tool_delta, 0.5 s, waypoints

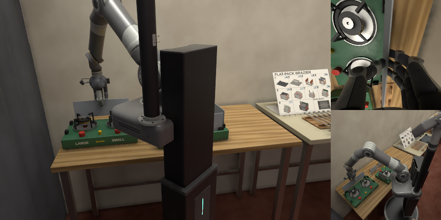R -402 480 1407, -2 99 12, -14 -12 98, 0, tips 0 -11 175, 30 9 177, 0 9 177, -30 9 178. Base. Camera 656, -1 36 93, 100 3 0

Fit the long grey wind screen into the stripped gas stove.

R500497508498500499500t500531481i500483492m500483492r500480490
